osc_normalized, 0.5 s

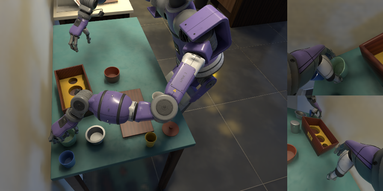R 488 -217 154, 0 0 -100, 86 50 0, 75, tips 15 2 125, 24 92 126, 6 91 125, -10 41 66. L 659 227 46, 0 0 -100, -99 -13 0, 64, tips 15 -8 125, 24 -87 126, 6 -86 125, -10 -41 58. Base. Camera 537 707 820, -26 -57 -77, -93 37 4

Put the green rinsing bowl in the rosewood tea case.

[0.000, 0.000, 0.000, 0.000, 0.000, 0.000, -0.56, 0.000, 0.000, 0.000, 0.000, 0.000, 0.000, 0.000, 0.000, 0.000, 0.000, 0.000, 0.000, -0.005, -0.007, 0.377, 0.000, 0.000, 0.000, 0.00, 0.003, -0.006, 0.001, 0.000, 0.000, 0.000, 0.000, 0.000, 0.000, 0.000, -0.005, -0.011, 0.000, 0.000, 0.000]
